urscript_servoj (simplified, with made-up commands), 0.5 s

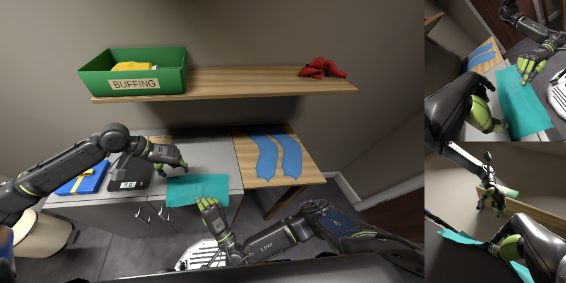R joints 31 26 -115 101 -93 -86 117, 302 34 820, 83 47 -32, 28 15 95, 0, tips 15 39 125, 16 53 126, 6 44 63, -10 42 56, -22 42 52. L joints 53 53 -58 120 91 -65 -28, 369 107 924, 0 -7 -100, -9 99 -7, 44, tips 15 -7 124, 15 -87 125, 7 -44 74, -10 -40 66, -22 -39 60. Torso joints 412. Base. Camera 100 -5 1380, 67 -5 -74, -8 -100 0
right: servoj([0.5400, 0.4470, -2.0105, 1.7695, -1.6196, -1.4985, 2.0357])
right: rq_move(255)
right: set_thumb([0.015, 0.039, 0.125])
right: set_index([0.016, 0.053, 0.126])
right: set_middle([0.006, 0.044, 0.063])
right: set_ring([-0.010, 0.042, 0.056])
right: set_little([-0.022, 0.042, 0.052])
left: servoj([0.9294, 0.9277, -1.0036, 2.1003, 1.5866, -1.1333, -0.4867])
left: rq_move(139)
left: set_thumb([0.015, -0.007, 0.124])
left: set_index([0.015, -0.087, 0.125])
left: set_middle([0.007, -0.044, 0.074])
left: set_ring([-0.010, -0.040, 0.066])
left: set_little([-0.022, -0.039, 0.060])
set_torso([0.412])
set_base([0.000, 0.000, 0.0000])

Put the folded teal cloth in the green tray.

right: servoj([0.5753, 0.4749, -2.0074, 1.8758, -1.5696, -1.4715, 1.9654])
right: set_thumb([0.016, 0.054, 0.120])
right: set_index([0.019, 0.038, 0.120])
right: set_middle([0.007, 0.044, 0.063])
right: set_ring([-0.011, 0.043, 0.056])
right: set_little([-0.022, 0.042, 0.051])
left: servoj([0.9681, 0.8430, -1.0234, 1.9808, 1.6527, -1.2121, -0.5182])
left: rq_move(138)
left: set_thumb([0.015, -0.006, 0.124])
left: set_middle([0.007, -0.043, 0.074])
left: set_ring([-0.010, -0.040, 0.065])
left: set_little([-0.021, -0.039, 0.060])
